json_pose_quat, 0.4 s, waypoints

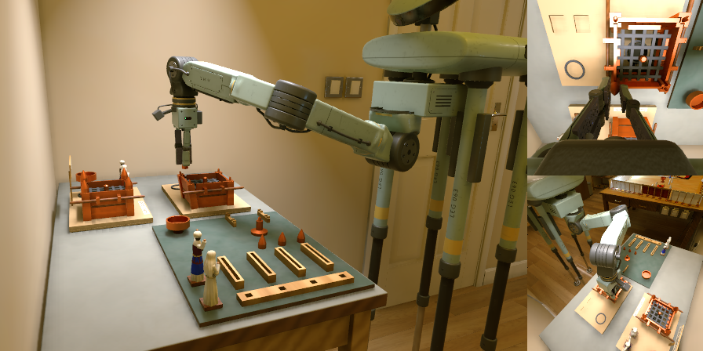R 717 -284 131, 0 -1 -100, 2 100 -1, 14. Base. Camera 1008 834 383, -42 -87 -25, -90 43 3
{"arm": {"position": [0.717, -0.284, 0.131], "rotation": [0.002, -0.011, -1.000, 0.006], "gripper": 0.014}, "base": [0.000, 0.000, 0.000]}

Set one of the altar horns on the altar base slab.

{"arm": {"position": [0.717, -0.283, 0.105], "gripper": 0.007}}
